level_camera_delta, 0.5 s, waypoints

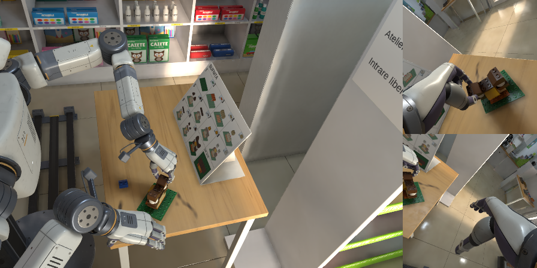R -67 769 357, 0 100 0, 97 0 25, 96, tips 15 -12 123, 21 106 124, 4 106 125, -13 107 122, -28 104 102. L -16 933 656, 4 100 2, -92 3 38, 15, tips 15 -26 124, 16 -67 125, 7 -46 62, -10 -43 55, -22 -42 51. Base. Camera 1035, 9 72 68, 99 -12 0

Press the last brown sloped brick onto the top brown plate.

R500500500t500500500 L500498500500500500505t500505500i500495500m500500500r500500500l500500500 B500500500
